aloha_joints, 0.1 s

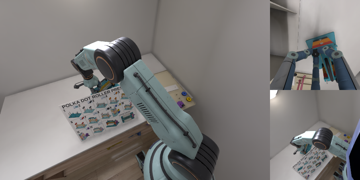R joints -23 45 74 -4 54 46, 549 242 118, 0 0 -100, 94 -35 0, 18, tips 0 -15 147, 18 6 147, -12 11 147. Torso joints 290. Base. Head -26 54. Camera 37 178 732, 52 -25 -81, -44 -90 0
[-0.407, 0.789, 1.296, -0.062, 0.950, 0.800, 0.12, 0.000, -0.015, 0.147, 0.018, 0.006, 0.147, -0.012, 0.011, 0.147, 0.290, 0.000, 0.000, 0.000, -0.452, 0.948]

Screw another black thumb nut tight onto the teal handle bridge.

[-0.408, 0.789, 1.297, -0.060, 0.950, 1.307, 0.01, 0.000, -0.001, 0.138, -0.007, -0.002, 0.133, 0.006, -0.005, 0.134, 0.290, 0.000, 0.000, 0.000, -0.452, 0.948]
